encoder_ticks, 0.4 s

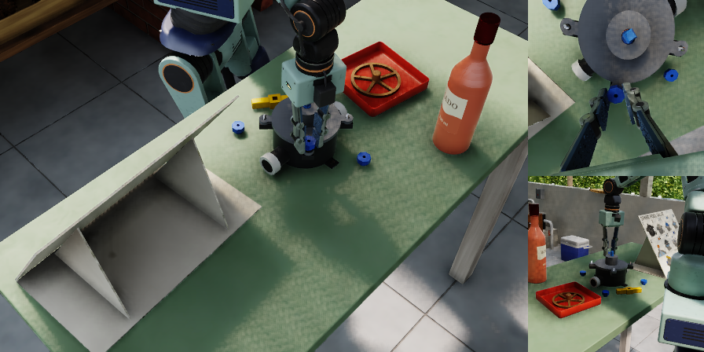R joints 84 46 49 94 -40 59 -159, 368 -409 106, 0 0 -100, 69 73 0, 25. Torso joints 432. Camera 590 -1219 992, -23 60 -77, 93 36 0
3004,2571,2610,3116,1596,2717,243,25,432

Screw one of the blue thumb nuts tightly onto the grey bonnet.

2967,2546,2548,3115,1648,2695,470,19,432
